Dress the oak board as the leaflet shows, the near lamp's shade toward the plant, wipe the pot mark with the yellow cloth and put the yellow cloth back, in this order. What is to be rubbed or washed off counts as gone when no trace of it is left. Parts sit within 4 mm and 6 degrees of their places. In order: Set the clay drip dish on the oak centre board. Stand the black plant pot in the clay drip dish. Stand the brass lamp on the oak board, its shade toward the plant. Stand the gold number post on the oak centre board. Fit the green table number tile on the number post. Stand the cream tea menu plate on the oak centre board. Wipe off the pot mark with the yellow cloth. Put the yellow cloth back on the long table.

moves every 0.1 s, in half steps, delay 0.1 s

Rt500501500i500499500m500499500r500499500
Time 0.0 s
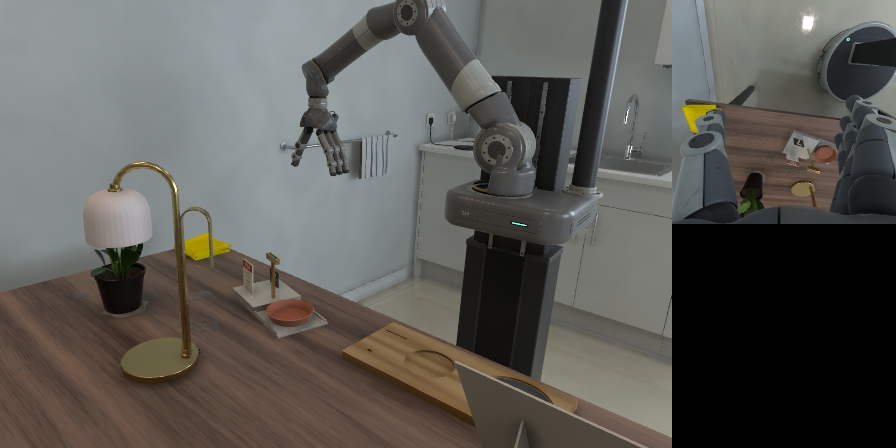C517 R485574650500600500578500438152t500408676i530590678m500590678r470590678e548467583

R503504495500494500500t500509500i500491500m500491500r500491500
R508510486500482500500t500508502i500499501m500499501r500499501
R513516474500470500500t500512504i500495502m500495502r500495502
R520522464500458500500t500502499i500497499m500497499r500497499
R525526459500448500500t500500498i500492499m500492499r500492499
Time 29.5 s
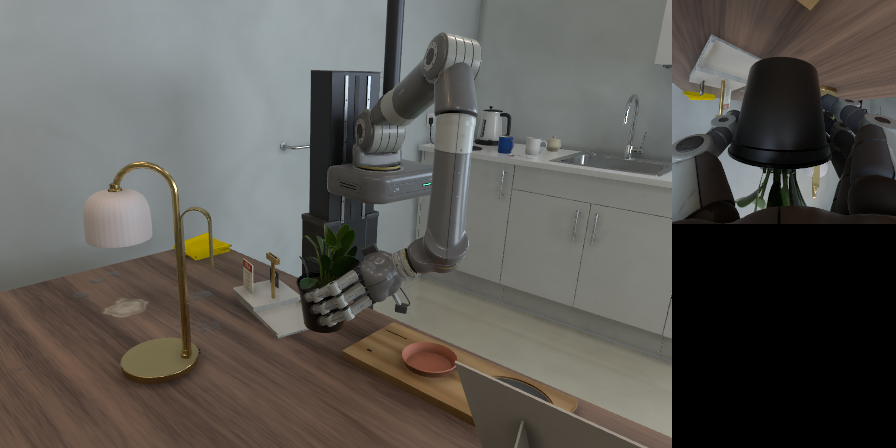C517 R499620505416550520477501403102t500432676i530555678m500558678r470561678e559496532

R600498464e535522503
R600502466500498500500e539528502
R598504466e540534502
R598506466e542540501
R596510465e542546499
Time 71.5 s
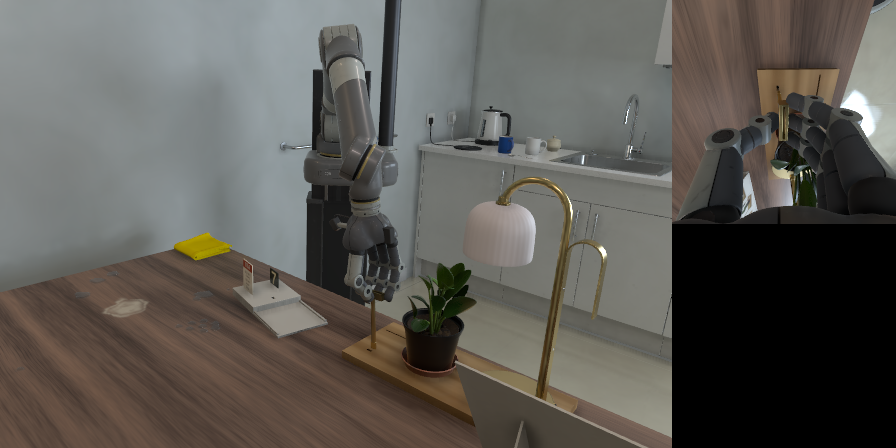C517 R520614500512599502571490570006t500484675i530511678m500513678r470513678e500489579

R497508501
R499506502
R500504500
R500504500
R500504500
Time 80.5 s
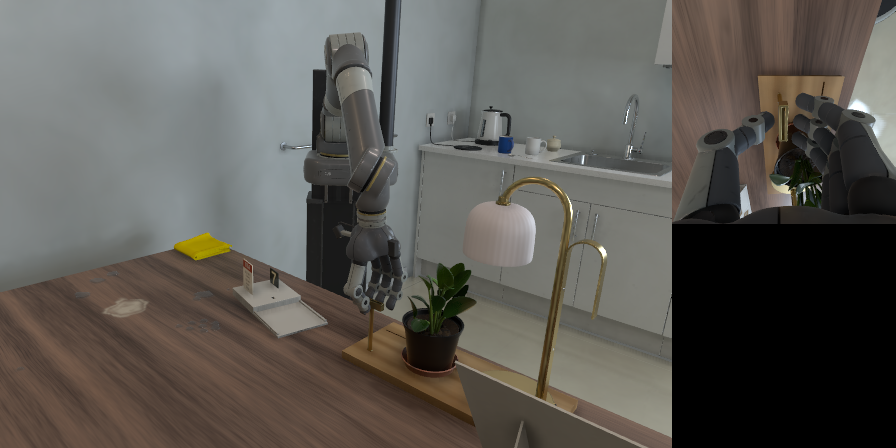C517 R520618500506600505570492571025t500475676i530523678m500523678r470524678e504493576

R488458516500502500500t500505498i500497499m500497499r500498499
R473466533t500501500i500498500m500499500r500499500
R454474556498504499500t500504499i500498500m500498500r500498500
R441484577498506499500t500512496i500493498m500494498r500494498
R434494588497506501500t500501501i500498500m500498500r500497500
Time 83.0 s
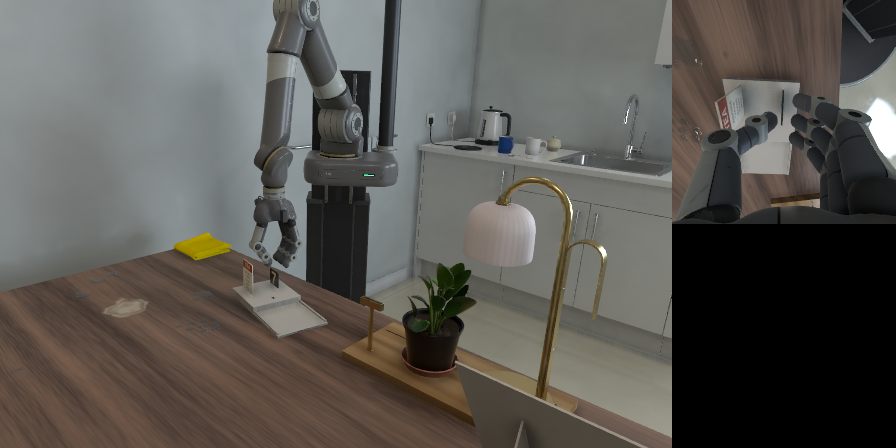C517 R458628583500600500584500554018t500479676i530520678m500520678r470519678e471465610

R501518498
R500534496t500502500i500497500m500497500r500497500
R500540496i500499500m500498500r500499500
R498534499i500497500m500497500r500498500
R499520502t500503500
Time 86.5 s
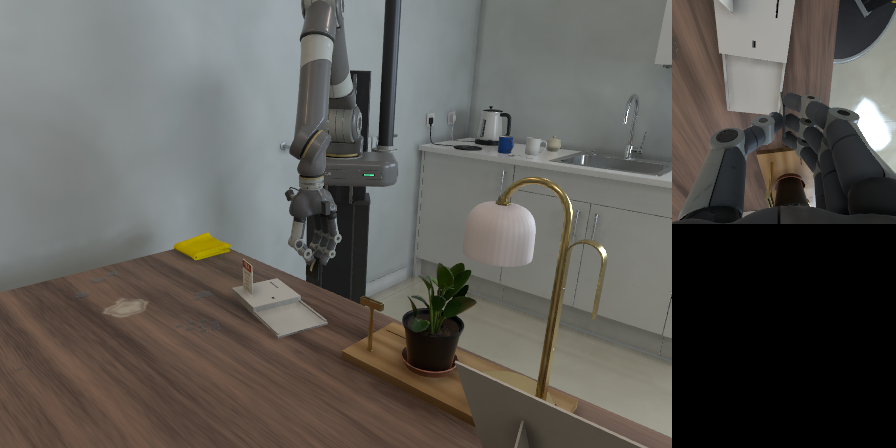C517 R488612549504600503578495562000t500488675i530508678m500510678r470509677e489463605

R563466424502494497500
R564468422502494497500e529518471
R565472420502492497500
R564472419502492497500
R560476417501492498500i500497499r500497499
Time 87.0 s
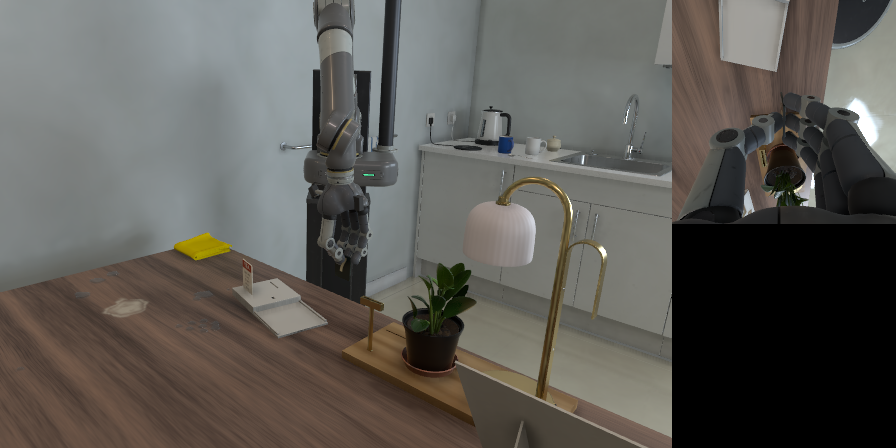C517 R507604528507600506573491567000t500488675i530508678m500510678r470509677e496467598

R557480415501492498500
R554490416501492498500
R545498422501494498500
R531504439500496500500
R519506458500496500500
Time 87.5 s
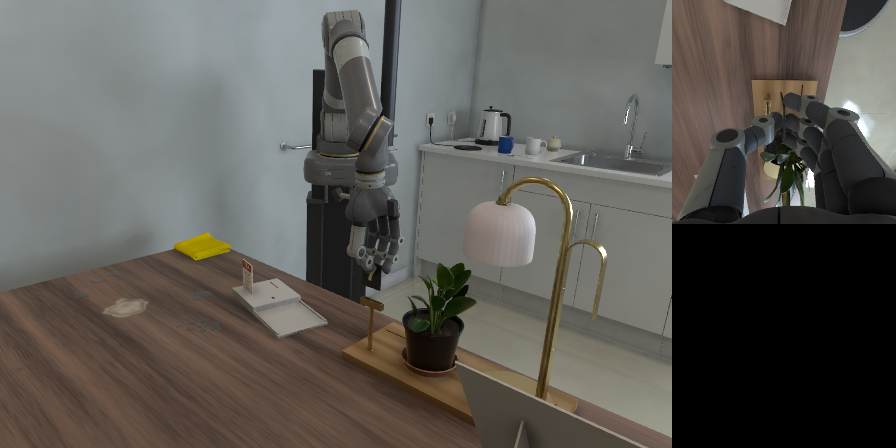C517 R521600506507599509568489572000t500488675i530508678m500510678r470509677e502480585

R508506479
R501502494
Rt500505498i500498499m500495498r500498499
hold
hold
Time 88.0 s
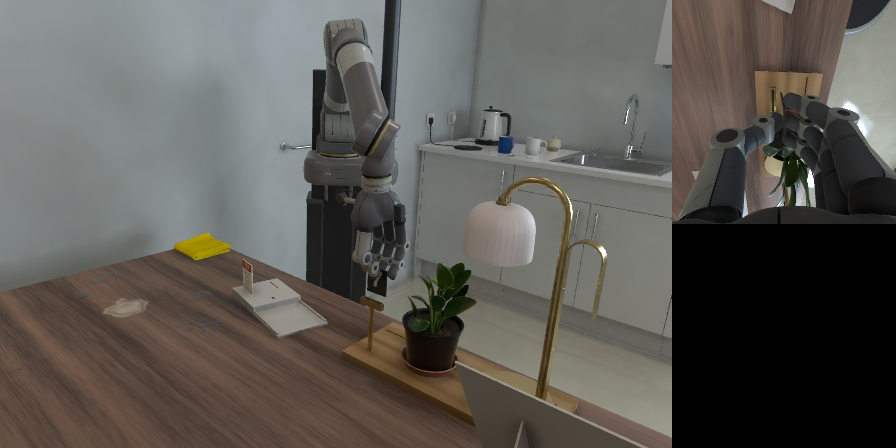C517 R523601502507599509567489573000t500488675i530508678m500510678r470509677e503485581

hold
R497502498499502502500
R496504495
R496504495498502499500
R493504496498504499500
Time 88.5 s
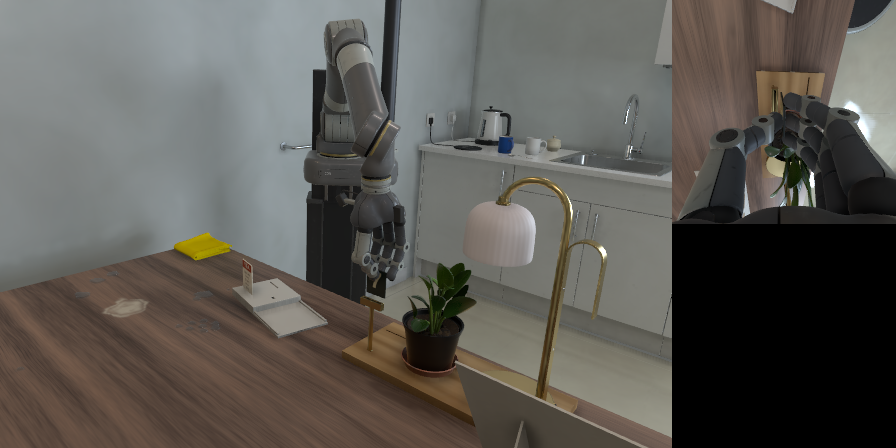C517 R522602501507599508568490572000t500488675i530508678m500510678r470509677e503486581

R493502496497504501500
R496502495
R497504493
R496504495
R497504498500502500500
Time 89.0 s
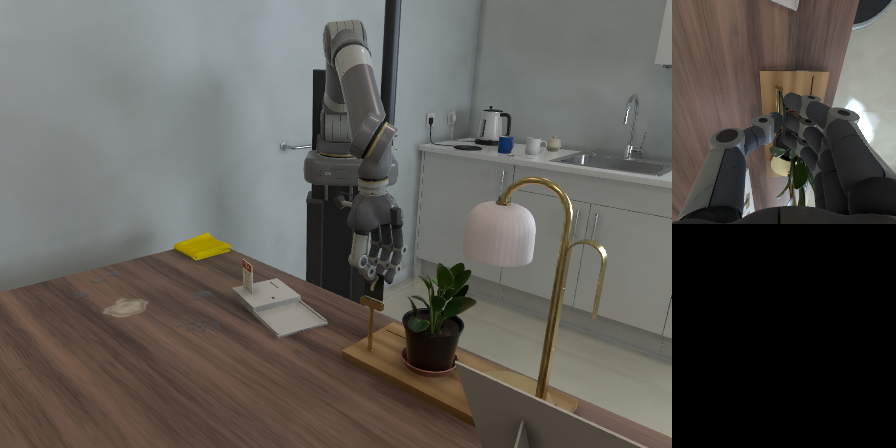C517 R521603499507600506570491571000t500488675i530508678m500510678r470509677e503486581

R498504499
R500506500
R500506500
R500504500
R500502500
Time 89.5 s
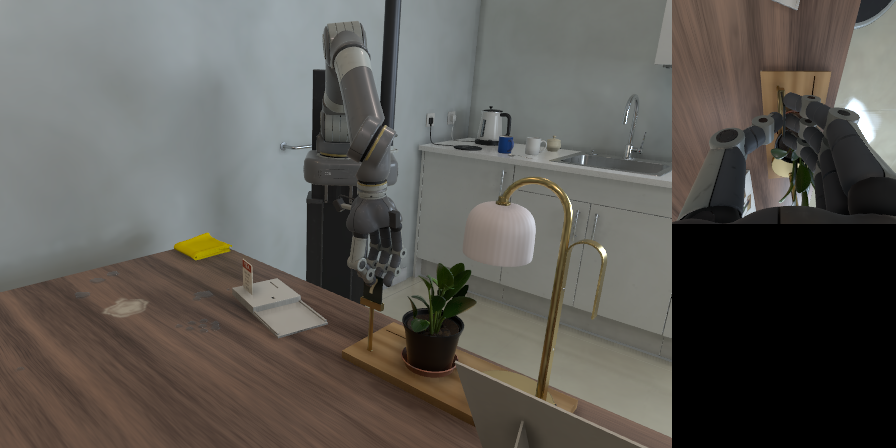C517 R520604499507600506570491570000t500488675i530508678m500510678r470509677e503487580

R500506500
R500508500
R500508500
R500508500
R500506500
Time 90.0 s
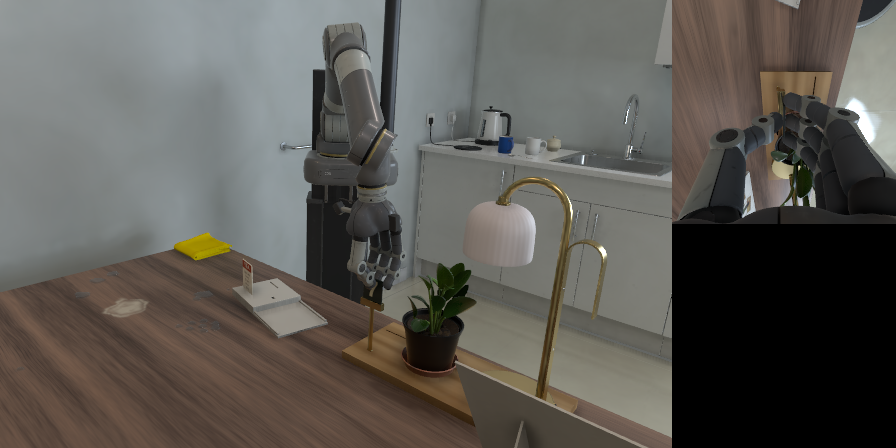C517 R520606499507600506570491571000t500488675i530508678m500510678r470509677e503488579

R500504500
hold
R499502502
hold
R500502500
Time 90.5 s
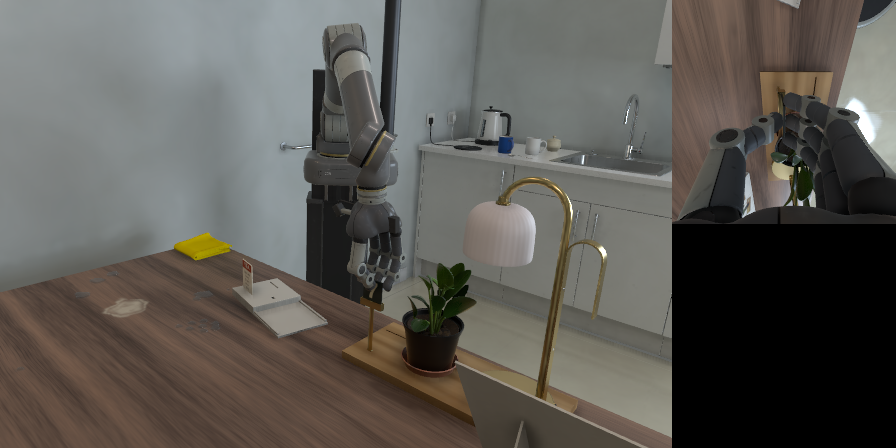C517 R520607499507600506570491571000t500488675i530508678m500510678r470509677e503488579

Rt500505498i500499500m500496499
Rt500502500m500499500r500499500
Rt500499500i500501500m500501500r500501500
Rt500498500i500502500m500502500r500502500
Rt500496500i500504500m500503500r500504500
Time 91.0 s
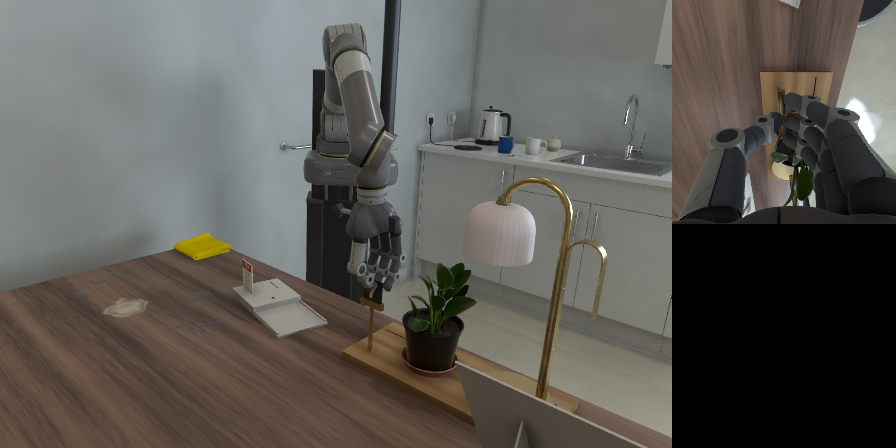C517 R520607499507600506570491571001t500487676i530509678m500511679r470510677e503488579

Rt500495500i500505500m500504500r500505500
Rt500493500i500509500m500508500r500508501
hold
hold
Rr500502500
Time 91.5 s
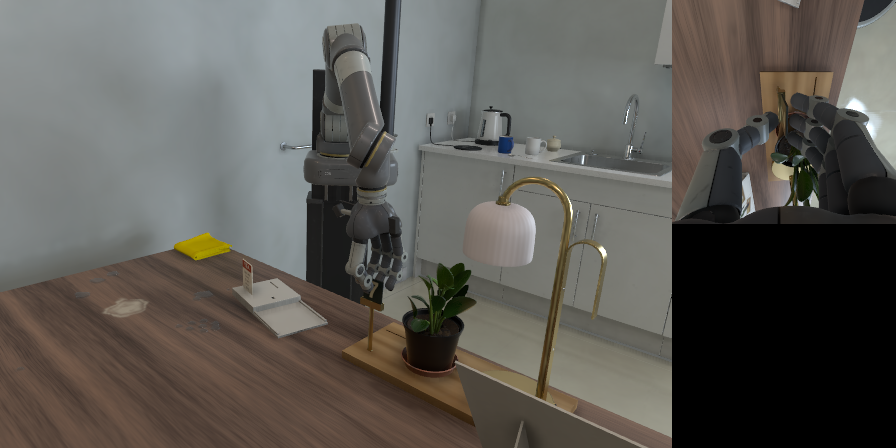C517 R520607499507600506570491571016t500480676i530518678m500519679r470518678e503488579

Ri500501500
Rr500501500
hold
hold
R500480500
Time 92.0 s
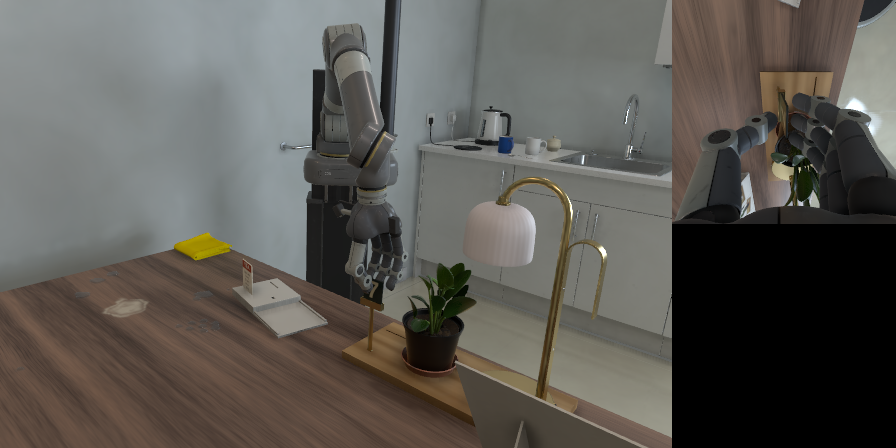C517 R520607499507600506570491571018t500479676i530519678m500520679r470519678e503488579

R499462502t500498500i500501500r500501500
R490458513
R478466529t500499500r500501500
R457474551
R439484573501502498500
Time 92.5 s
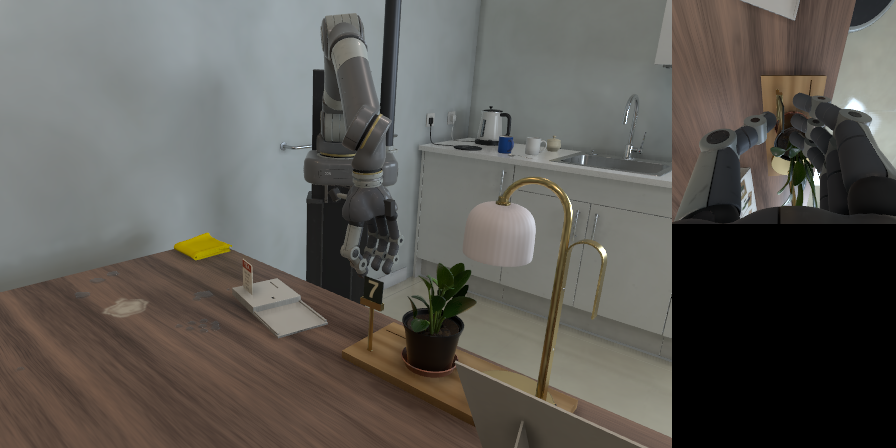C517 R517598503507600506570491571019t500477676i530520678m500520679r470520678e501482583

R426494582499504497500e468446553
R416504582501506498500
R415514581502506501500
R412520578501506503500
R413524576502508501500
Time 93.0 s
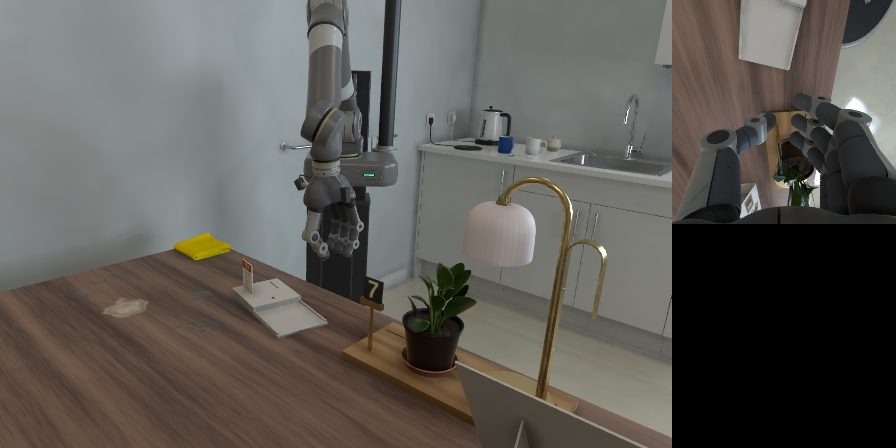C517 R495599526508600505573491567019t500477676i530520678m500520679r470520678e492468597

R412526575503508502500
R412528575502508504500
R413528573501508503500
R412528575501508503500
R410530574502508504500
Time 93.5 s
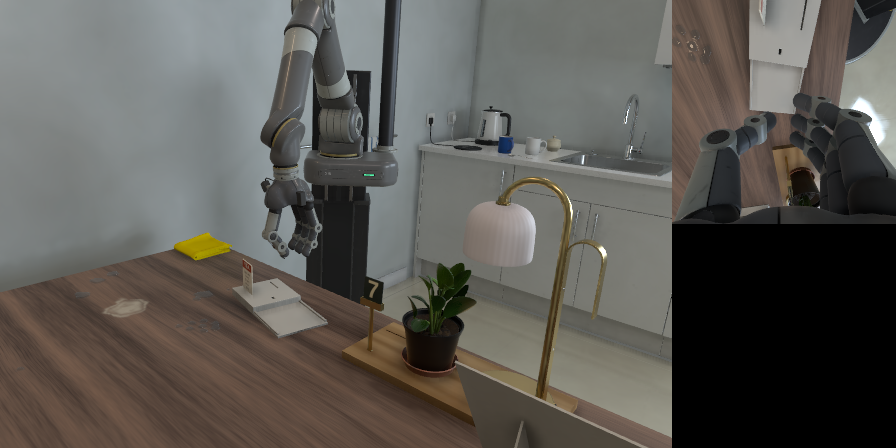C517 R471607546506600505578492561019t500477676i530520678m500520679r470520678e482464606

R413534573503508502500
R416536572503508502500
R422538569502508504500e452510513
R432538561501506503500e442514518
R449530548502504501500e450514516
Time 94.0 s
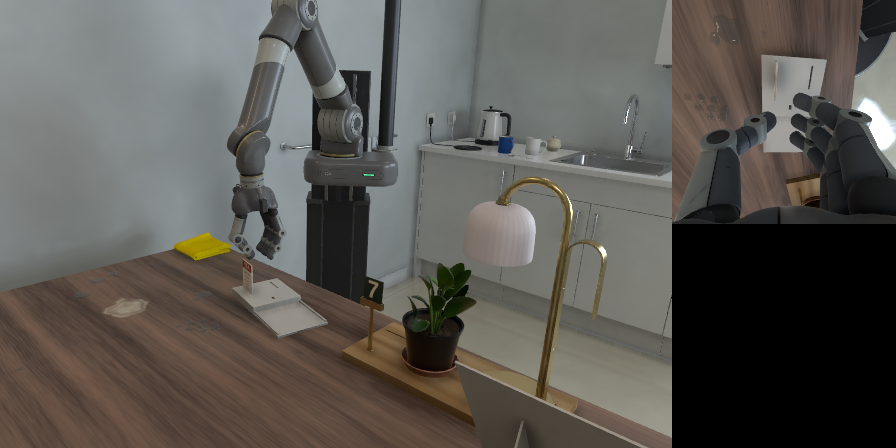C517 R448617566505600507583492555019t500477676i530520678m500520679r470520678e470465610

R467520531e466510510
R486510515502502501500e483506504
hold
hold
hold
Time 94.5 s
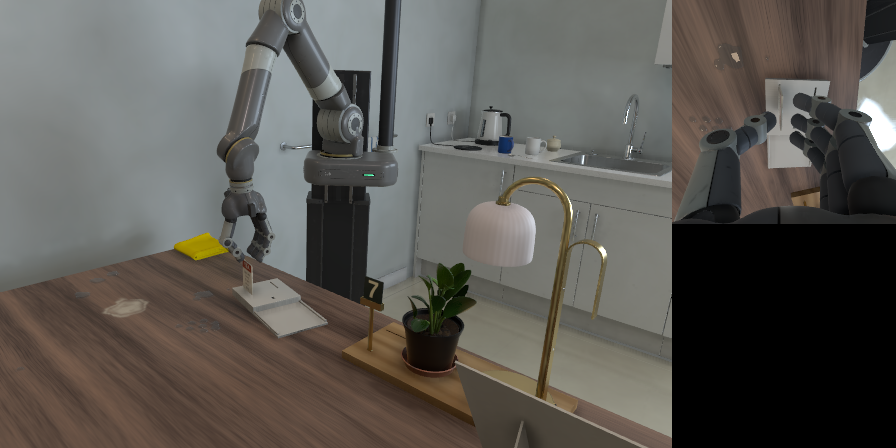C517 R441620572505600507584492553019t500477676i530520678m500520679r470520678e462467613

hold
R498518499
R497534498500498500500t500504500i500496500m500497499r500496500
R497540498t500503499i500498499r500498499
R498534499t500511496i500494498m500493498r500494498
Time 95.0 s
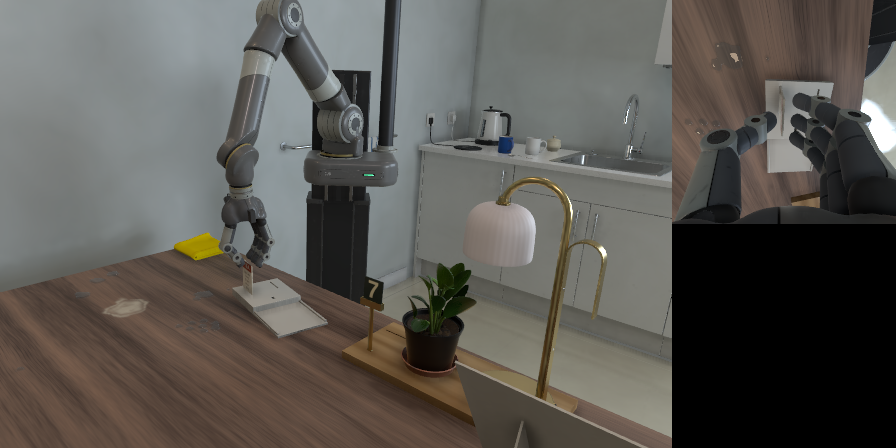C517 R441625572505600508584492554017t500479676i530519678m500519678r470519678e460470611

R502520501t500502500i500499500m500499500r500499500
R500506500t500509497i500495499m500496499r500495499
Rt500497502i500501501m500501501r500501501
Rt500503500i500499500m500497500r500498500
Rt500498502i500499501m500499501r500499501
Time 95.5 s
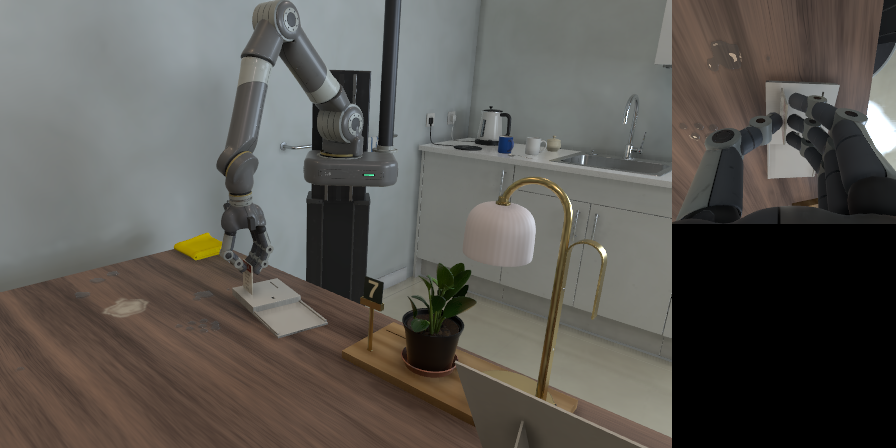C517 R441629572505600508584492554007t500485674i530515677m500515678r470515677e458473608

Rt500502502i500497501m500496501r500497501
Ri500496500m500496500r500496500
Rt500504501i500495500m500495500r500495500
Rt500505500i500495500m500495500r500495500
Rt500501500i500496500m500499500r500495500
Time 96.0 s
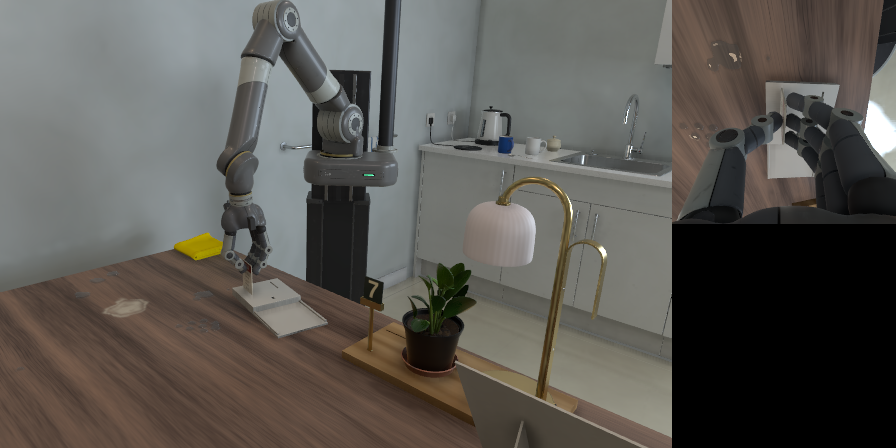C517 R441629572505600508584492554001t500486676i530511678m500511678r470511678e458473608

Rt500508497i500497499m500496498r500497499
Rt500518491i500493496m500491495r500493496
Rt500527485i500488494m500486494r500488494
Rt500527485i500487494m500486494r500487494
Ri500487494m500485494r500486494
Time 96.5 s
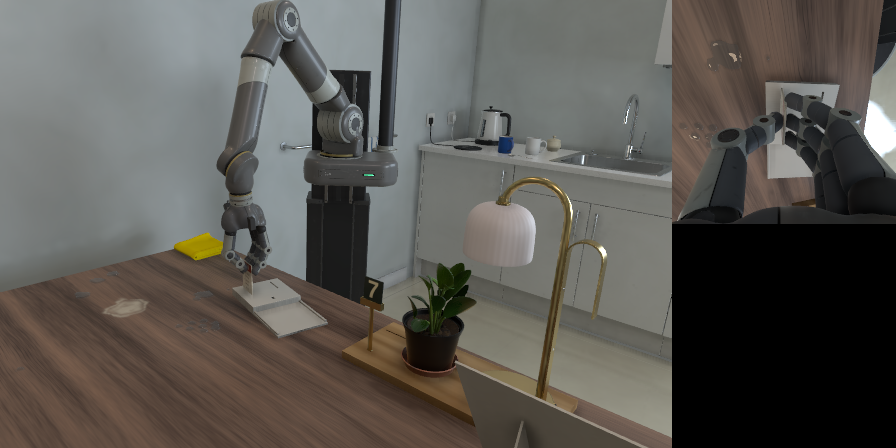C517 R441629572505600508584492554000t500489676i530509678m500509678r470509678e458473608

hold
hold
R500486500
R503472499
R508464498
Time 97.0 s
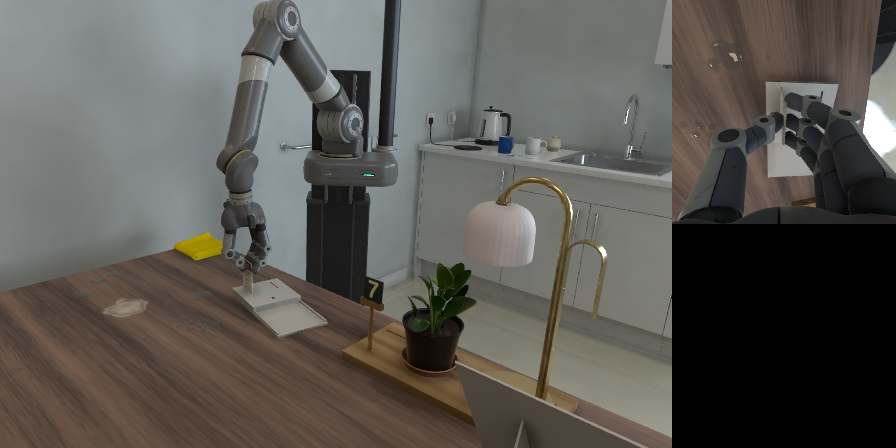C517 R441627572505600508584492554000t500489676i530509677m500509678r470509678e458472609

R517464492
R543468480500498500500
R569472467500496500500
R589478458500494500500
R595484455500492500500
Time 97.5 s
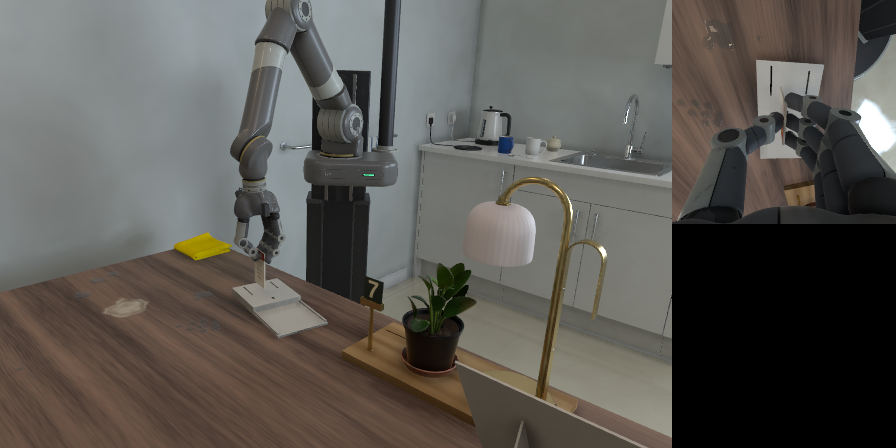C517 R453618566504600507583492556000t500489676i530509677m500509678r470509678e466466611

R597488454499492502500
R599490453499494502500e556498474
R602494452500494500500e553502471
R601498454498492499500e546506472
R598500455498492499500
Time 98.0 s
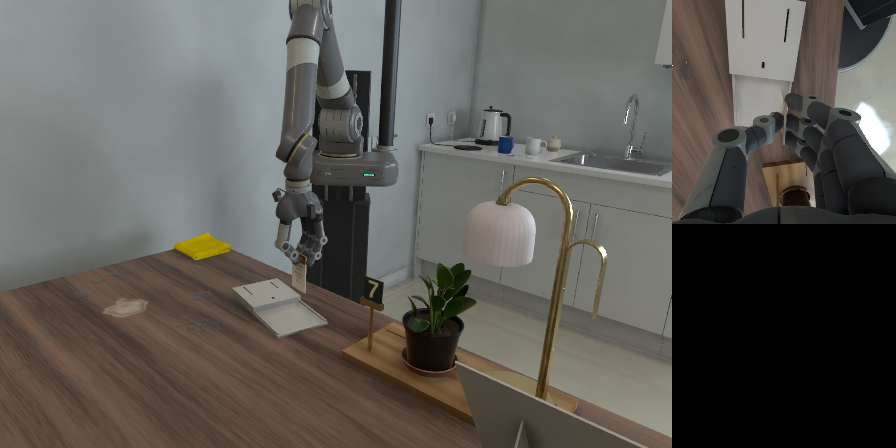C517 R480616553503600507579494561000t500489676i530509677m500509678r470509678e481465605

R598498452498494499500
R599500453498494499500
R598502452500492500500
R598506452500492500500
R598510452499492497500
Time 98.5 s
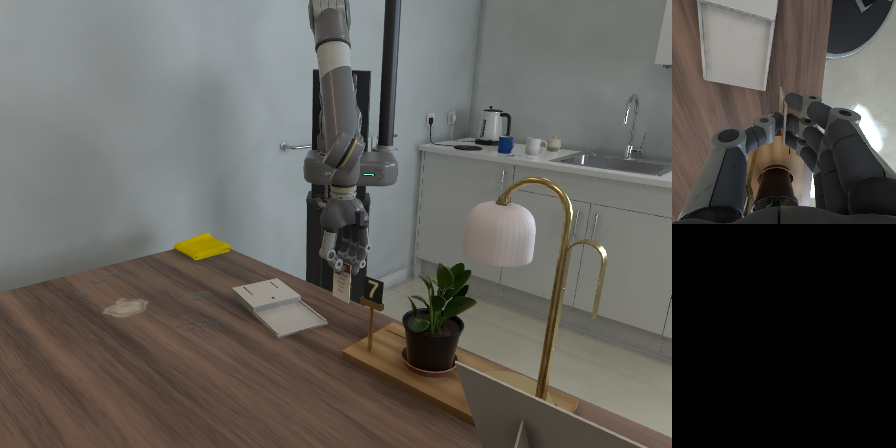C517 R508616540502600507574494567000t500489676i530509677m500509678r470509678e493469597

R595514448499492497500
R590518445500494500500
R584522444500494500500
R574524445501494498500
R552520454501496498500
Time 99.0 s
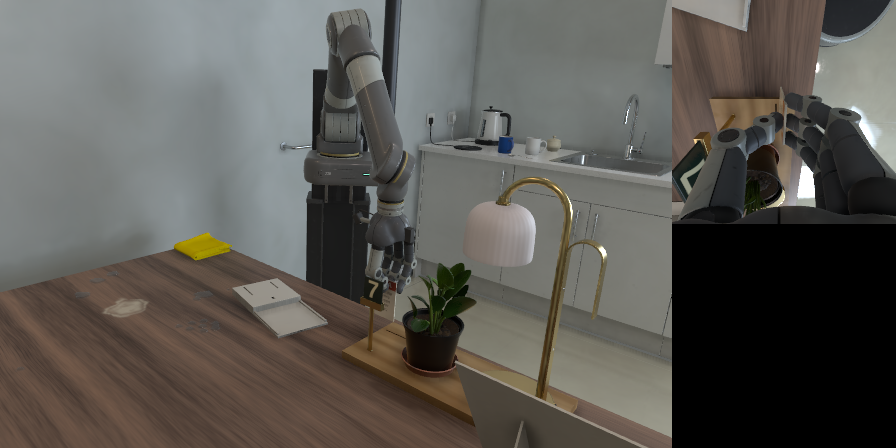C517 R533621526502600508569493572000t500489676i530509677m500509678r470509678e505480585

R532514468499496497500
R515506483
R505502496
hold
hold
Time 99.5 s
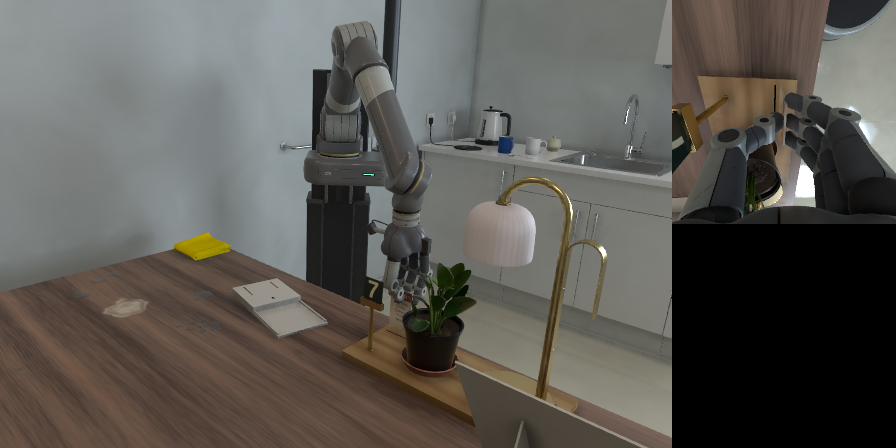C517 R539624520503600509568492573000t500489676i530509677m500509678r470509678e509487580

hold
R498500499
R497502498
R496504495
R494504494
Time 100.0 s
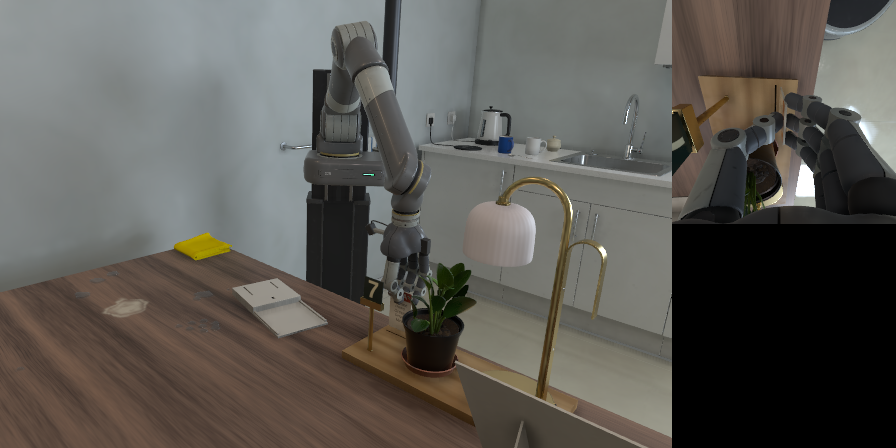C517 R539624519503600508568492573000t500489676i530509677m500509678r470509678e508487580

R496504495
R496504495
R496504495
R495504497
R497504498e507504500
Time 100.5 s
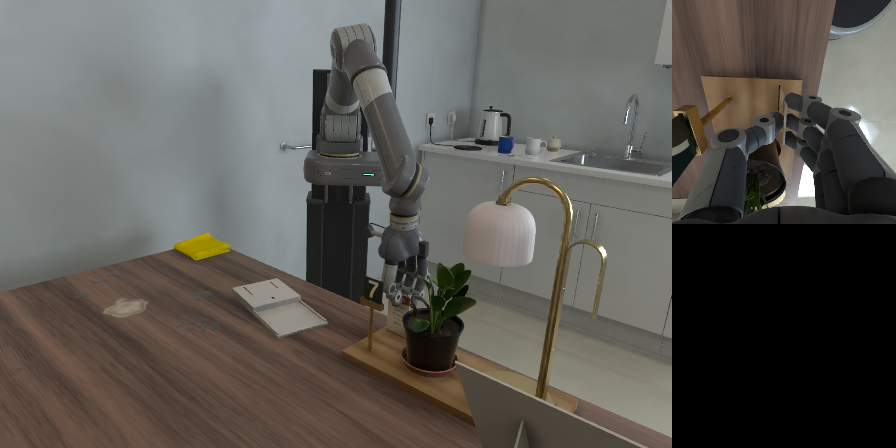C517 R538625518503600508568492573000t500489676i530509677m500509678r470509678e508489579

R498504499
R501504498
R500504500
R500504500
R500504500
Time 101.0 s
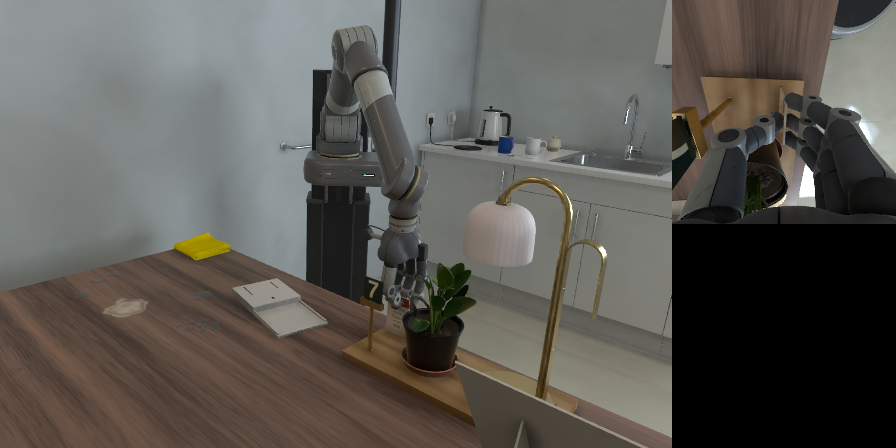C517 R537626518503600508568492573000t500489676i530509677m500509678r470509678e509490579

R500506500
R500508500
R500510500
R500510500
R500510500
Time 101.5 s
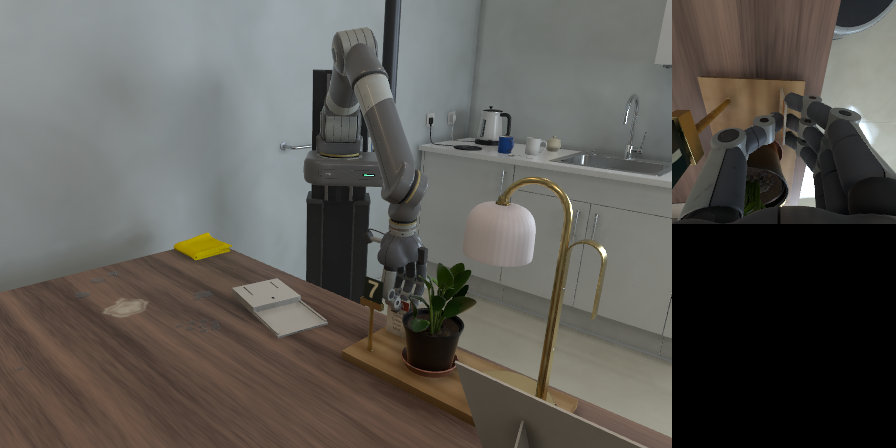C517 R537629518503600508568492573000t500489676i530509677m500509678r470509678e509491578

R500508500
hold
R500502500
hold
hold
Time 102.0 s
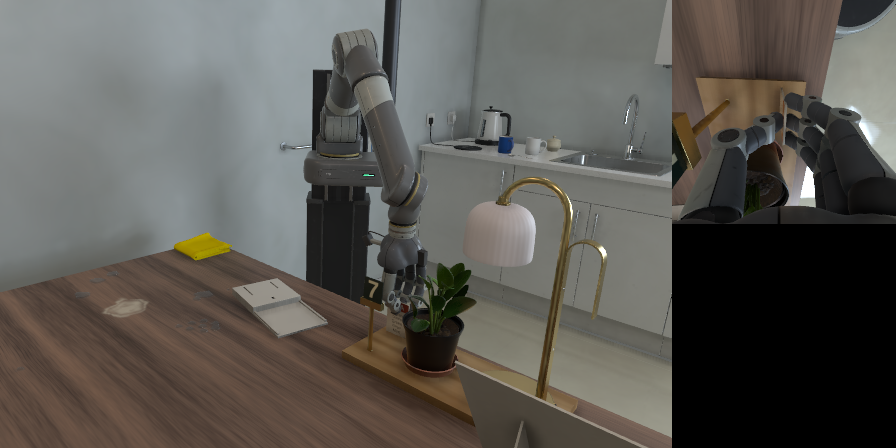C517 R537630517503600508568492573000t500489676i530509677m500509678r470509678e509492577

Rt500513494i500493497m500492497r500493497
Rt500501500i500499500m500499500r500499500
Rt500499500i500501500m500501500r500501500
Rt500498500i500503500m500503500r500503500
Rt500497500i500504500m500504500r500504500
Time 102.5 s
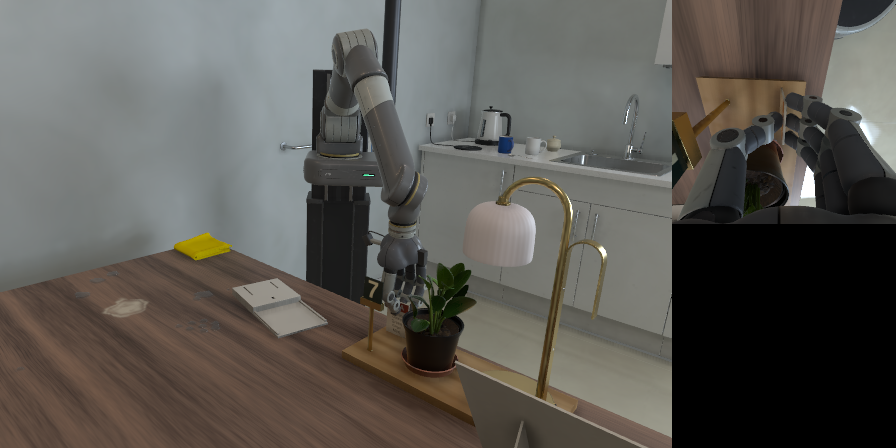C517 R537630517503600508568492573000t500487676i530511678m500510678r470510678e509492577

Rt500493500i500508500m500508500r500508500
Rt500493500
Ri500504500
hold
Rt500499500
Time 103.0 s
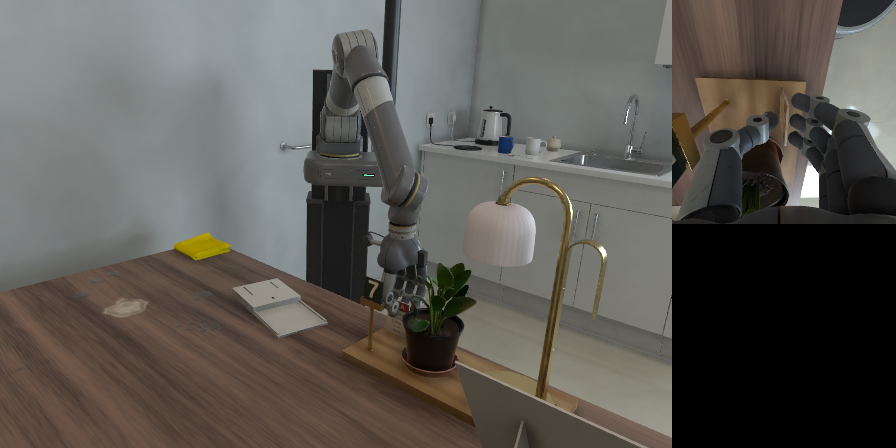C517 R537630517503600508568492573015t500480676i530518678m500518678r470518678e509492577

hold
hold
R500478500
R499458502
R501454510499504502500
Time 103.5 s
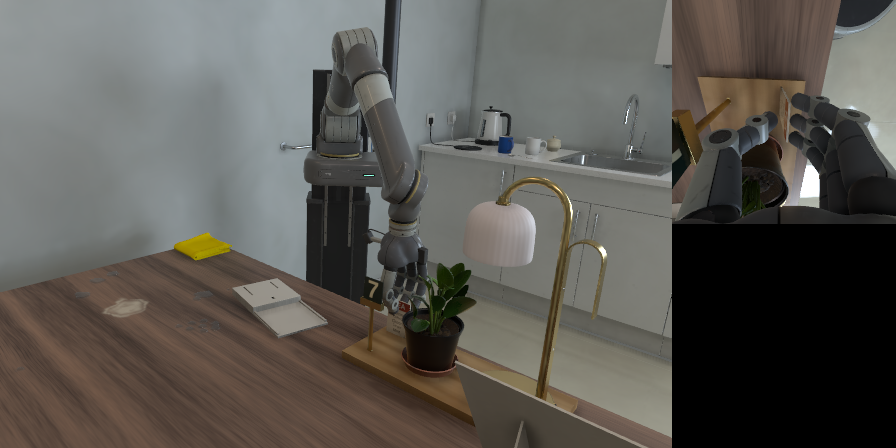C517 R537627517503600508568492573016t500479676i530518678m500519678r470519678e509491578

R504464521499512502500t500496500i500504500m500504500r500504500
R508474545496526502500t500488500i500513500m500512500r500512500
R509480569494540506500t500480500i500521500m500520500r500520500
R512482587492550509500t500476500i500523501m500522500r500522500
R509486592492556509500i500518500m500518499r500518500
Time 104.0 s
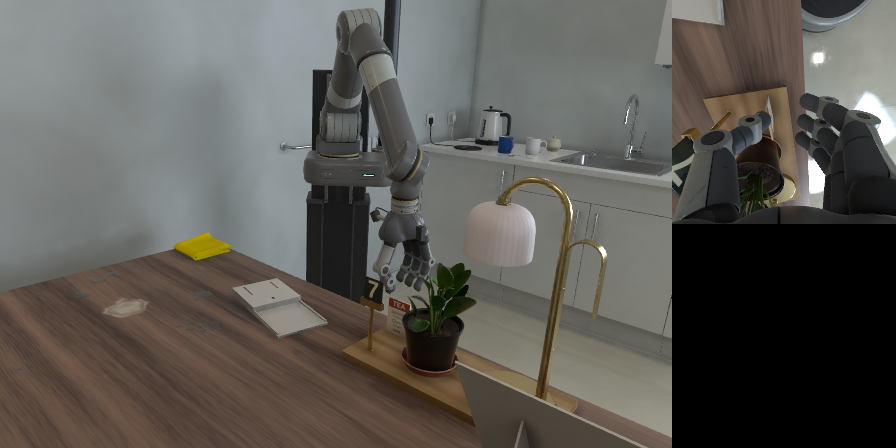C517 R539619529501600504583497555043t500466676i530533678m500533679r470533678e512479587

R504492592494558510500
R499494589496560510500m500505500
R495496584498560511500
R490498578498560511500
R484498572499560509500
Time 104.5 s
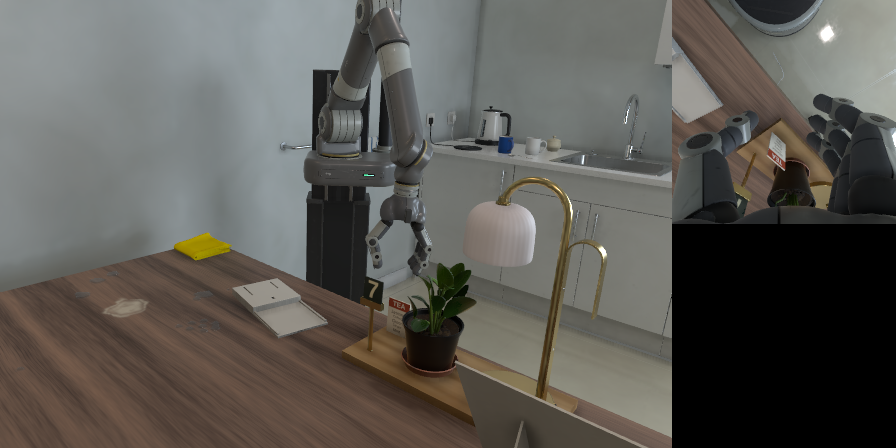C517 R539617554493600500600507501071t500452676i530547678m500547678r470546678e524466604

R477500568501558510500e534486537
R469502561501558510500e529490529
R465502556500560507500e517492522
R457502551501560506500
R451504545501560506500
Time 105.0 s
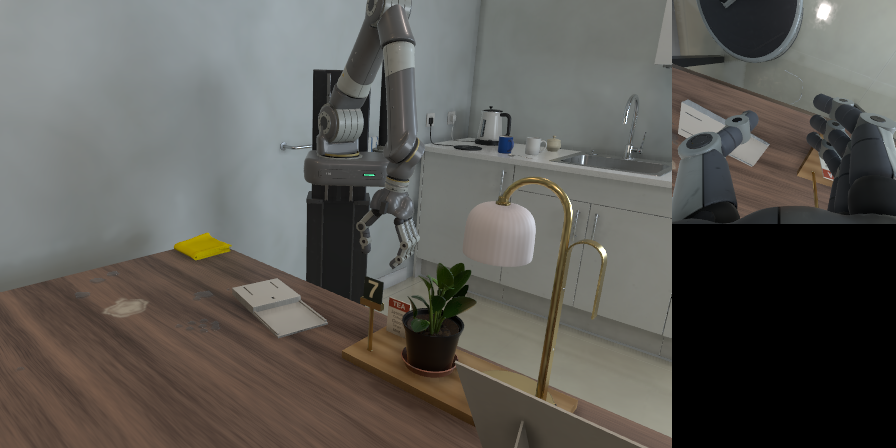C517 R531617571487599505584514447072t500452676i530547678m500547678r470546678e531462613

R446506542501560506500
R443506540503560507500
R439506538502560504500
R437506534502558504500
R433508532502558504500
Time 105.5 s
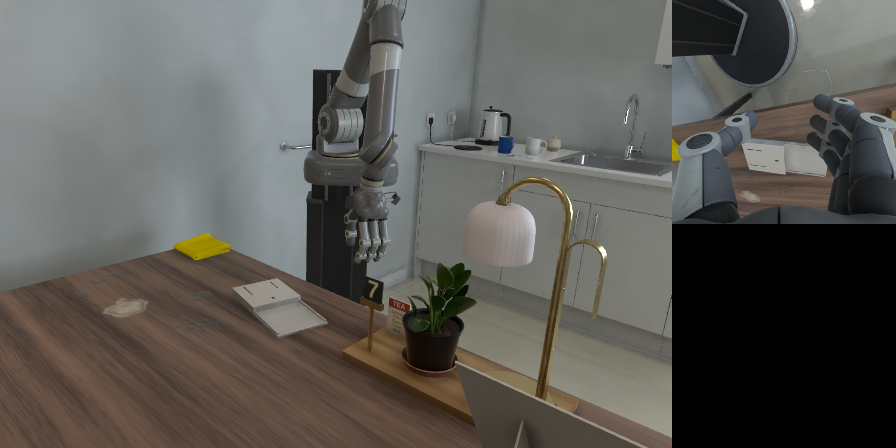C517 R515618583488598514540518410072t500452676i530547678m500547678r470546678e529460614

R431508533502560504500
R432508531501560503500
R431508533501558503500
R429508531501558503500
R431508533502560501500
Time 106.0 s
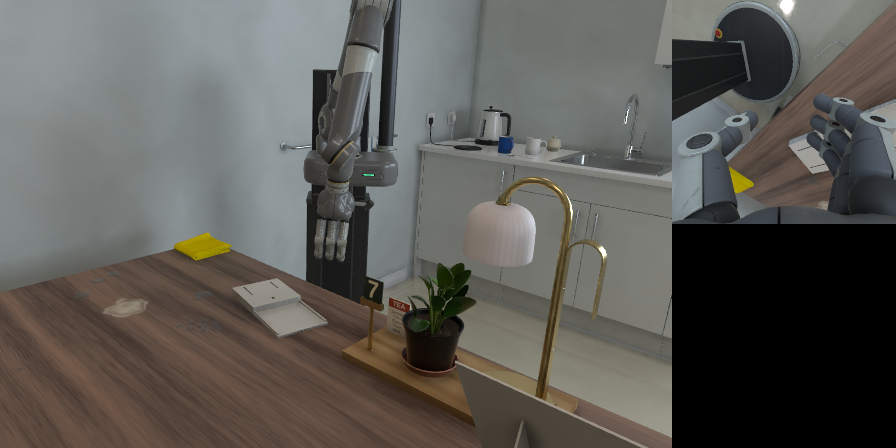C517 R496621592495598520484519403072t500452676i530547678m500547678r470546678e520461609

R432506534502560501500
R432506534501560503500
R436506536501558503500e453508485
R436508538502558501500e448510485
R435508540500560500500e442510488
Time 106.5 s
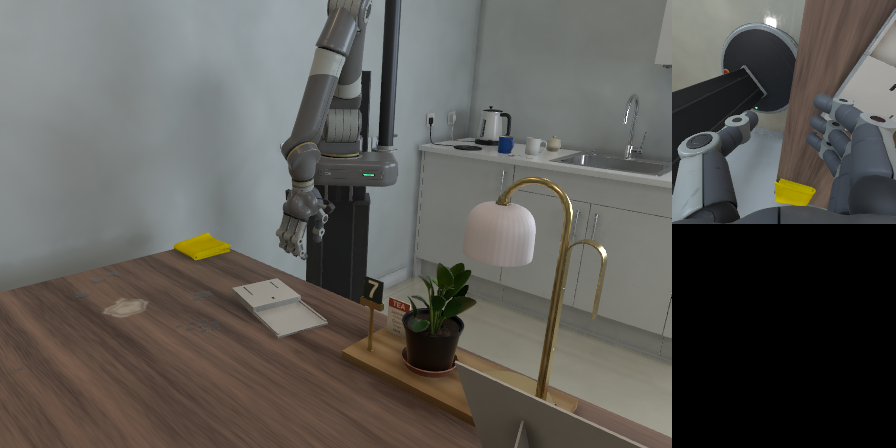C517 R478623601507598521433520428072t500452676i530547678m500547678r470546678e506462604

R435506540500560500500e437508492
R437506541499560502500
R439506542499560502500
R441506543499558502500
R441506543501558503500
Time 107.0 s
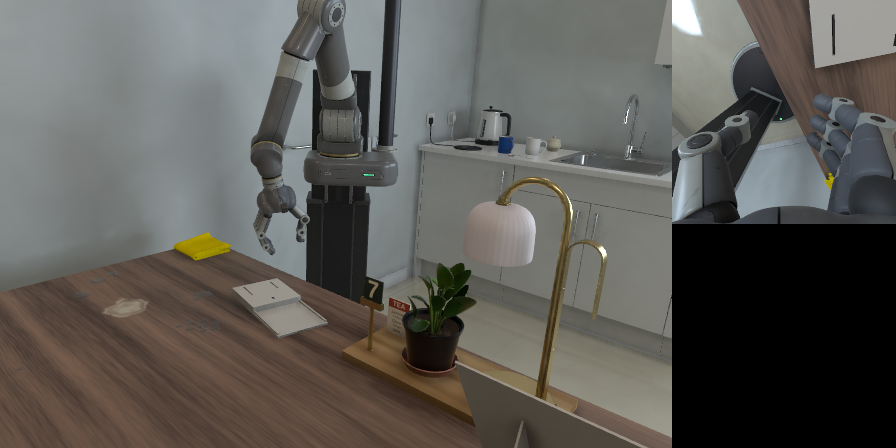C517 R461625612517598513405519477072t500452676i530547678m500547678r470546678e488465603

R441506543501560503500
R441506543499560502500
R442506544499558502500
R444506545500560504500
R442504544501560506500
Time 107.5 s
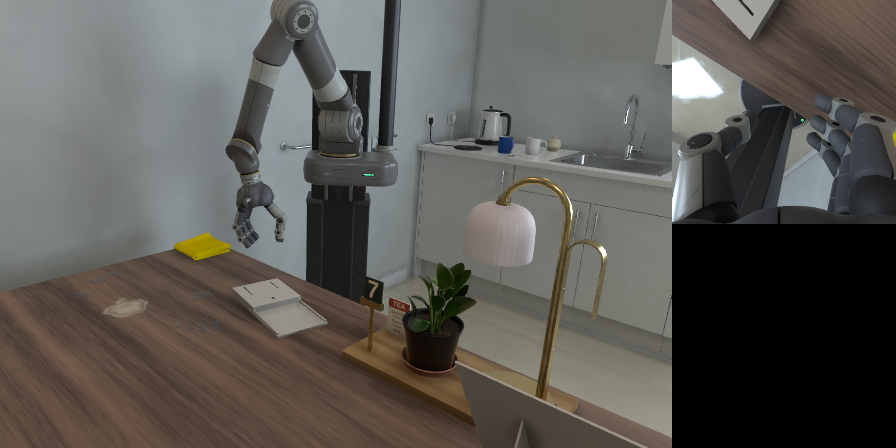C517 R444626624520598502407518533072t500452676i530547678m500547678r470546678e470469605

R442504544501558506500
R442504544500558504500
R442506544501560506500
R441506543503560507500
R443504543503560507500e466526498
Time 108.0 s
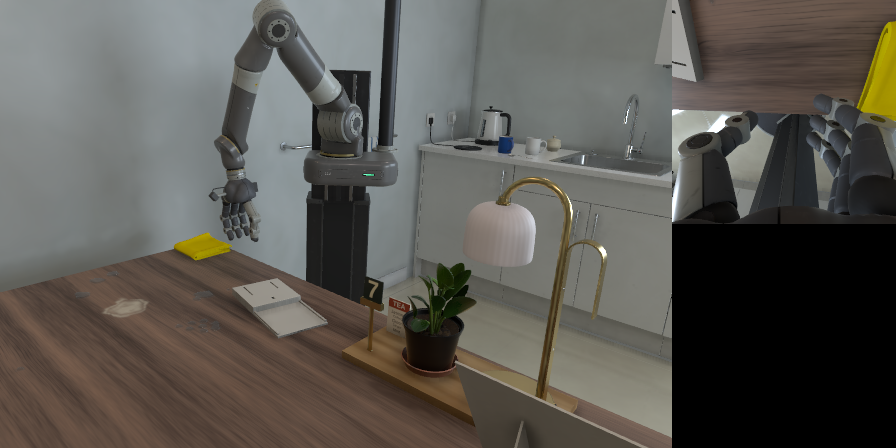C517 R428628636514599493440514579072t500452676i530547678m500547678r470546678e457473608

R442504544504560505500
R442504544504558505500
R442504542506558506500
R442504542507558504500
R442506542507558504500
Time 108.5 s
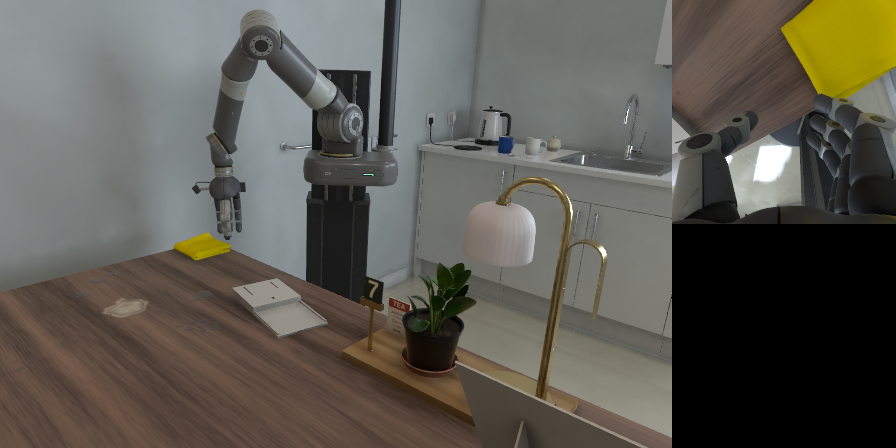C517 R412629648505600492493509599072t500452676i530547678m500547678r470546678e447481608

R442506542507560504500
R442504542508560502500
R442504542508558502500
R445504539506554501500
R449504537506550501500
